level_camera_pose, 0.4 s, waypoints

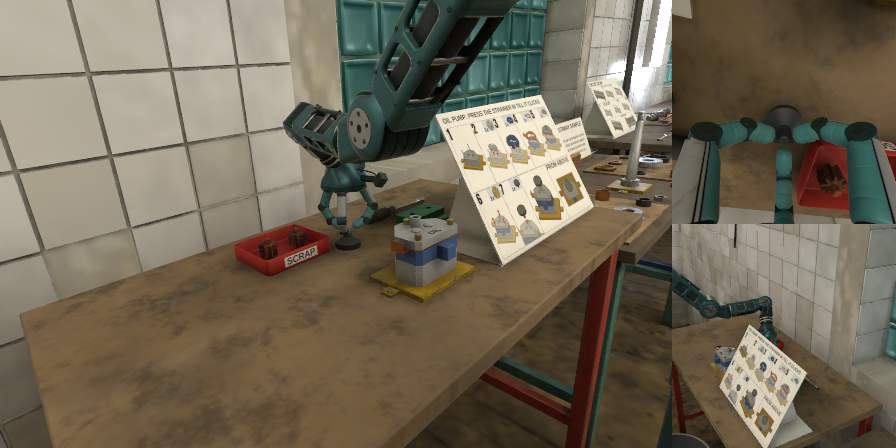R 1 312 817, 0 100 0, -93 0 -36, 24, tips 0 -20 136, 17 10 136, -18 10 136. Base. Camera 346, -3 34 94, 100 8 0
R500578454500600500407500464024t500500500i500500500m500500500 B500500500

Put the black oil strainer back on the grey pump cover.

R500580454500600500407500464024
